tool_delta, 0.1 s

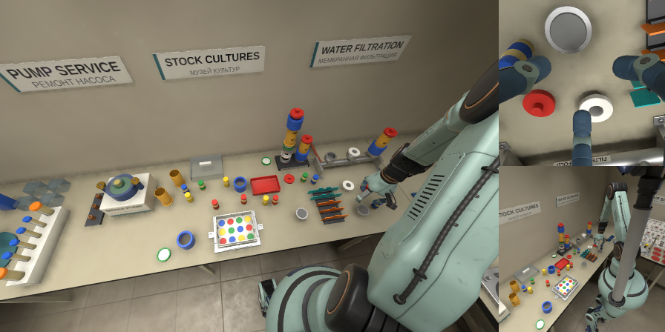R 471 679 334, 0 100 1, -82 0 58, 58, tips 0 -37 147, 32 18 146, -32 19 147. Base. Head -9 54. Camera 770, 0 81 58, 100 0 0

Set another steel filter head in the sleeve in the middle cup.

R513478525500500497499t500501500i499500500m500500500 B500500500
